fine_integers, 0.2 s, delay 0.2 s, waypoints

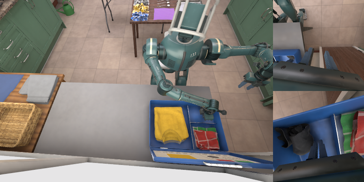R 439 198 807, 1 17 -98, 100 0 1, 7. L 277 418 973, 1 -2 -100, 25 97 -1, 41. Base. Camera 723 -242 1725, -46 -7 -89, -7 100 -5
43869,19781,80722,-21372,-21346,-2000,666,27709,41840,97303,3986,31069,-222,4121,0,0,0

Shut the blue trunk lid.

44916,19679,80774,-21341,-21300,-2165,833,27706,41855,97337,3766,31102,-217,4121,-1,8,1
